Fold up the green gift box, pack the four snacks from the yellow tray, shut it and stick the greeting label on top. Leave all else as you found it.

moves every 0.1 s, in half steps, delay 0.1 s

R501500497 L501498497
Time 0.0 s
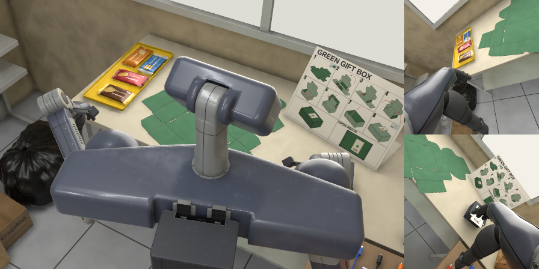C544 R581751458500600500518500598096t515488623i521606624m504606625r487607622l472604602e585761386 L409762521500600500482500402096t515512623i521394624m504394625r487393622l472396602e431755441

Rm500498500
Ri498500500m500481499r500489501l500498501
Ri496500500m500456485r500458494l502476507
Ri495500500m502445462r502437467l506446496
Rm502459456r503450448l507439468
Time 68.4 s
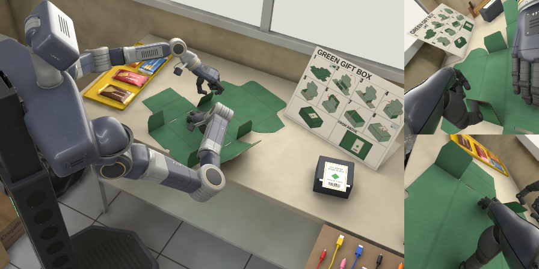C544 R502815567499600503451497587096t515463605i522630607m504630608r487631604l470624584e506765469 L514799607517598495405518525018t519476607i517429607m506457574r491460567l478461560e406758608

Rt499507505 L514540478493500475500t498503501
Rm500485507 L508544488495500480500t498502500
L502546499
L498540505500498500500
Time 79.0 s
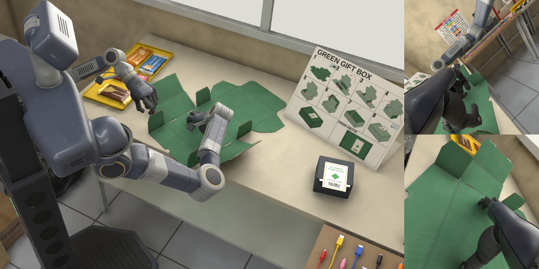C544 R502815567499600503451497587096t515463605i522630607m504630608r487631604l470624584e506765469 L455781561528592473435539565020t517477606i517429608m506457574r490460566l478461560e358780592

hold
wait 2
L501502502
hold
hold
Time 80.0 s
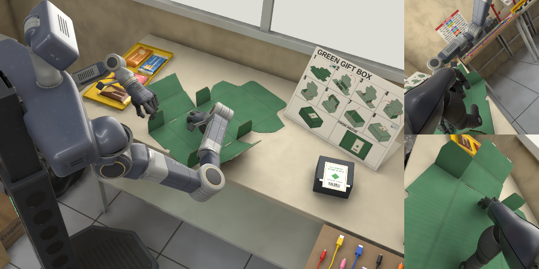C544 R502814567499600503451497587096t515463605i522630607m504630608r487631604l470624584e506765469 L455790558531590469436544564028t516483608i516423610m506457574r490460566l478461560e356787581

L506564489496500495500t500502501e489522457
L509556500
L518534511
L524510520
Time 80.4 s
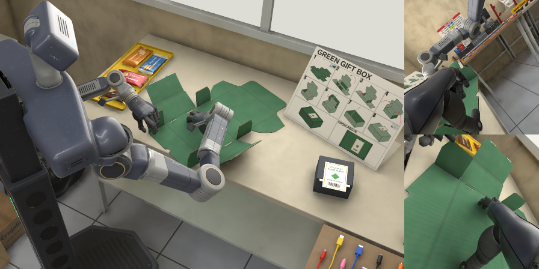C544 R502814567500600503451497587096t515463605i522630607m504630608r487631604l470624584e506765469 L457803557533588467438547562033t515486610i515420611m506457574r490460566l478461560e355790575

L524488520
L521474517
L519466518
L523464520
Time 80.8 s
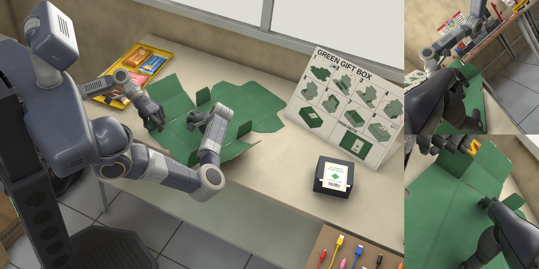C544 R502814567500600503451497587096t515463605i522630607m504630608r487631604l470624584e506765469 L462800560533588467437547563033t517486610i515420611m506457574r490460566l478461560e360788582

L531464523t497500500
Rm500490505 L536468530
L539472533
L543480535e535472543
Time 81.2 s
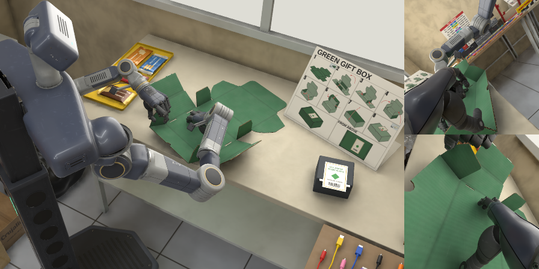C544 R502815567500600503451497587096t515463605i522630607m503631608r487631604l470624584e506765469 L468792566533588467437547562033t519487610i515420611m506457574r490460566l478461560e367784591

L545488536t494500499e537472538
L546496538e538478531
Rt501506505 L543504535t493501500e537484523
Rm501490506 L538510531e531488514
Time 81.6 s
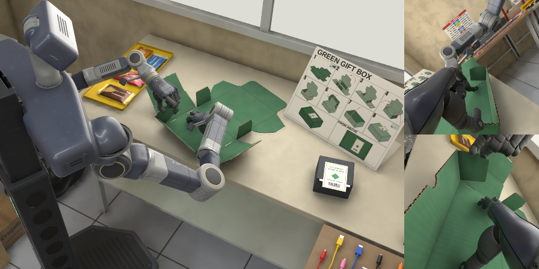C544 R502815567500600503451498587096t515463605i522630607m503631607r487631604l470624584e506765469 L477789573533589467437546562033t516486609i515420611m506457574r490460566l478461560e375778598

L531516525e525494506
Rm501489507 L523520520t496501500e519498502
L511516510t498501500e509502500
Le501504497
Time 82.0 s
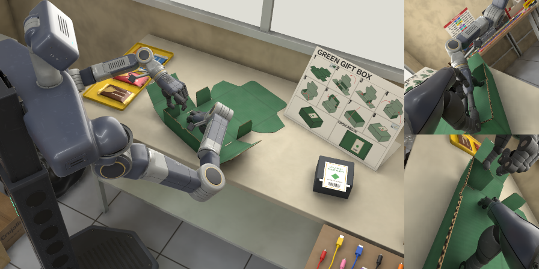C544 R503815567500600503451498587096t515463605i522630607m504631608r487631604l470624584e506765469 L483791578533589467437546563033t511486609i515420611m506457574r490460566l478461560e379777600

L500508500t501501500
Lt502501501
R499520494 Lt503502501
R498496492490498498500
R498472492487496495500 Lt504502500
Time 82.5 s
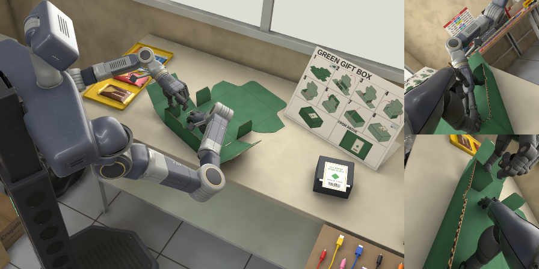C544 R503814567500600502451498587096t515464606i522630607m504631608r487631604l470624584e507764469 L483791578533589468437546563033t512486609i515420611m506457574r490460566l478461560e379777600

R499462489479494492500
R499460487471492489500t500497498m500500499e523438540 Lt504502500
R499462487467490486500t500495497m499508496
R499464487467490486500t500496497m499509495
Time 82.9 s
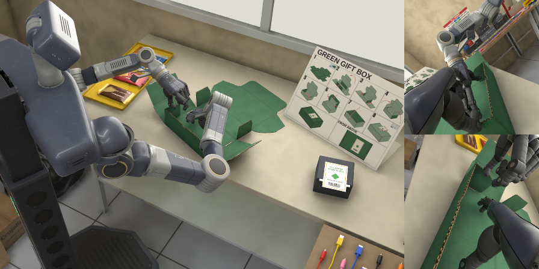C544 R503807564507599485447516583096t516467609i522630607m505622613r487631604l470624584e511753477 L483791578533589468437546563033t514486609i515420611m506457574r490460566l478461560e379776600

R499468483469490486500m500507496 Lt503502501
R502472475472490487500
R502488462481494491500
R502508453
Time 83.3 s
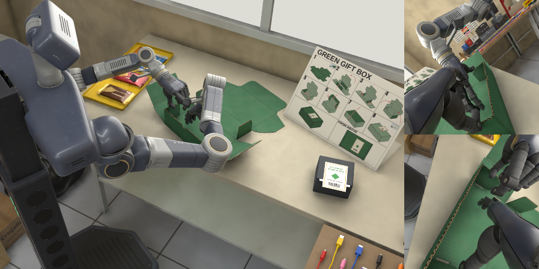C544 R504800559519592466444539573096t516464607i522630607m504630608r487631604l470624584e512745482 L483791579533589468437546563033t515486609i515420611m506457574r490460566l478461560e379776600

R503524463
R501530484 Lt503502500
R499532498t499499499e497508503
R498530501 L494506501498498501500t504502500
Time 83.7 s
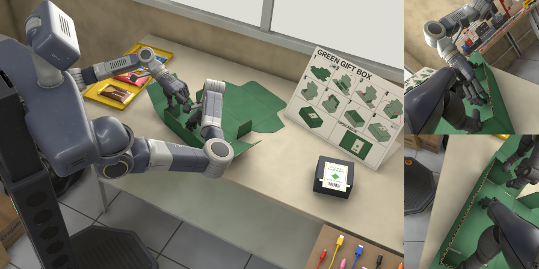C544 R504805553519591464444540573096t515463606i522630607m505630608r487631604l470624584e512748478 L483791578533589468437546563033t515487609i515420611m506457574r490460566l478461560e379776600

R498528496m499501500 L476480511503492507500
R499526494498500501500m498503500 L461454525512484517500
Rt501501502 L456438533516478521500t498500500
Rm498504501 L462440533514476522500t496499500e473440541
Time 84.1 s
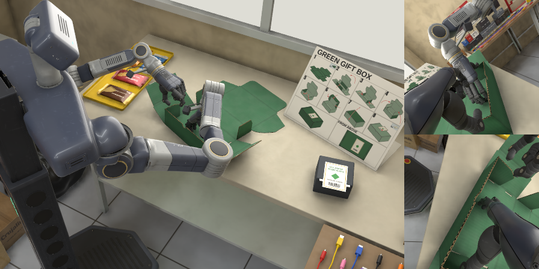C544 R504805554520591465444540573096t514463605i522630607m505628608r487631604l470624584e512748478 L477784582527593476429537560035t519488609i515420611m506457574r490460566l478461560e374770605

Rt502502503m498505501 L484456527508474523500
L507476521502470523500
Rm498506500 L525490515497470521500
Rt502502502 L533496514494470520500
